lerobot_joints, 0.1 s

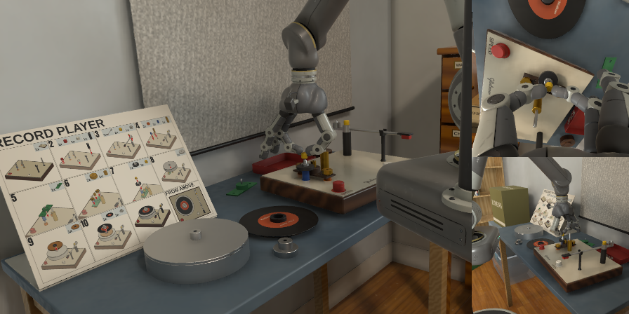R joints -1 15 17 120 -17 50 -33, 497 134 120, 4 4 -100, 76 64 6, 7, tips 0 -18 159, 30 95 176, 0 12 161, -30 95 176. Torso joints 630. Base. Camera -485 604 390, 93 -28 -24, -31 -95 -9
{"j1.pos": -0.8, "j2.pos": 14.7, "j3.pos": 17.1, "j4.pos": 119.9, "j5.pos": -17.4, "j6.pos": 50.3, "j7.pos": -33.2, "grip.pos": 5, "thumb_x.pos": 0.0, "thumb_y.pos": -18.5, "thumb_z.pos": 158.8, "index_x.pos": 30.3, "index_y.pos": 95.2, "index_z.pos": 176.2, "middle_x.pos": 0.0, "middle_y.pos": 12.0, "middle_z.pos": 160.8, "ring_x.pos": -30.3, "ring_y.pos": 94.8, "ring_z.pos": 176.1, "t1.pos": 630.0, "forward.pos": 0.0, "left.pos": 0.0, "turn_left.pos": 0.0}

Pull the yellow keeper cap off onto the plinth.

{"j1.pos": -0.7, "j2.pos": 14.2, "j3.pos": 17.2, "j4.pos": 119.7, "j5.pos": -17.4, "j6.pos": 51.0, "j7.pos": -33.6, "grip.pos": 0, "thumb_x.pos": 0.0, "thumb_y.pos": -0.5, "thumb_z.pos": 147.1, "index_x.pos": 30.3, "index_y.pos": 94.8, "index_z.pos": 176.4, "middle_x.pos": 0.0, "middle_y.pos": -14.4, "middle_z.pos": 142.8, "ring_x.pos": -30.3, "ring_y.pos": 94.7, "ring_z.pos": 176.2, "t1.pos": 630.2, "forward.pos": 0.2, "left.pos": 0.0, "turn_left.pos": 0.0}
